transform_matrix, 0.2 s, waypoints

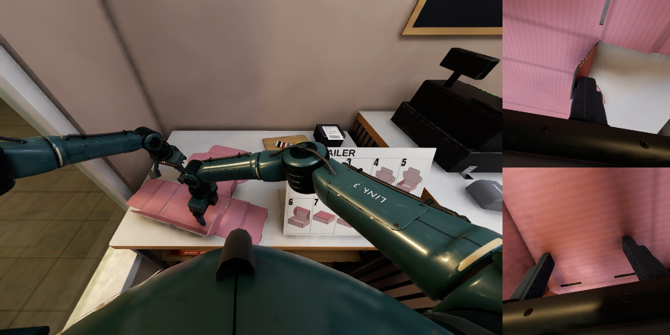R 426 131 15, 0 0 -100, 94 -35 0, 90. L 592 252 69, 27 -14 -95, 36 93 -4, 0. Base. Head -4 47. Camera 106 -6 576, 69 -4 -73, -6 -100 0
right matrix: 0.348 0.938 -0.001 0.426 0.938 -0.348 0.000 0.131 0.000 -0.001 -1.000 0.015; gripper: 0.090
left matrix: -0.893 0.362 0.269 0.592 0.335 0.932 -0.141 0.252 -0.302 -0.035 -0.953 0.069; gripper: 0.000
base: 0.000 0.000 0.000
head: -0.063 0.817

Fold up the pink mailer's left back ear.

right matrix: 0.345 0.938 -0.006 0.426 0.938 -0.345 0.014 0.131 0.011 -0.011 -1.000 -0.001
left matrix: -0.893 0.390 0.224 0.585 0.338 0.910 -0.238 0.231 -0.297 -0.137 -0.945 0.049; gripper: 0.001
base: 0.001 0.000 0.001
